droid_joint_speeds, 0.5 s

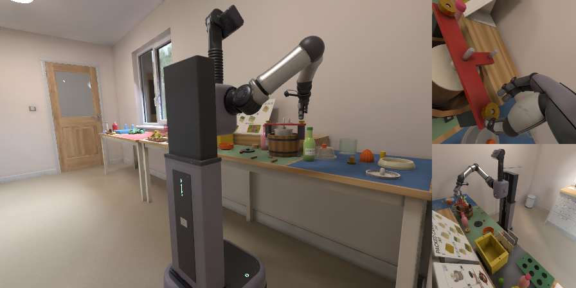R joints 154 48 24 109 -66 -37 15, 514 -184 962, -1 0 -100, 92 38 -1, 37, tips 13 14 104, 20 64 105, 5 64 105, -9 34 55. Torso joints 677. Base. Camera -609 -688 998, 68 72 -15, 72 -69 -3

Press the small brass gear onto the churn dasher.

[-0.09, 0.42, 0.01, -0.21, 0.03, -0.21, -0.61, 0.54, 0.000, 0.000, 0.000, 0.000, 0.000, 0.000, 0.000, 0.000, 0.000, 0.000, 0.000, 0.000, 0.001, 0.000, 0.000, 0.000]
